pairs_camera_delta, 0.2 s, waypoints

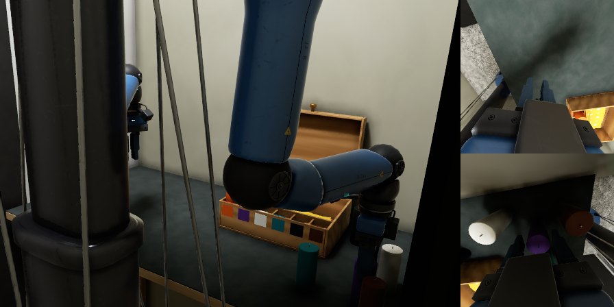R 284 233 811, -4 96 27, -48 22 -85, 58. L -291 6 1131, -4 96 27, 80 -13 59, 18. Base. Camera 527, 4 -96 -27

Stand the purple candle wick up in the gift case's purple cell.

R: position x=-1 y=+0 z=-1 grip=-21 | base forward=+0 left=+0 turn_left=+0.0
